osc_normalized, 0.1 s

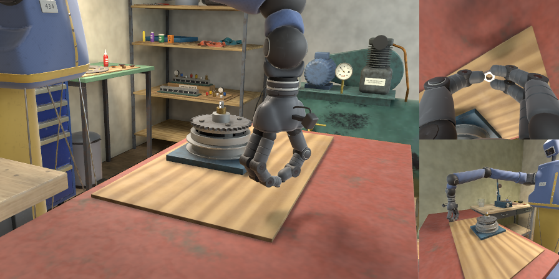R 976 -493 61, 1 -1 -100, -68 -73 0, 10, tips 0 -20 159, 15 12 161, -15 13 160. Camera 1045 -1259 374, -25 92 -29, 96 27 3

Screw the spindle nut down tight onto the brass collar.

[-0.054, 0.075, 0.044, 0.000, 0.011, 0.119, 1.00, 0.000, 0.000, 0.000, 0.000, 0.000, 0.000, 0.000, 0.000, 0.000]
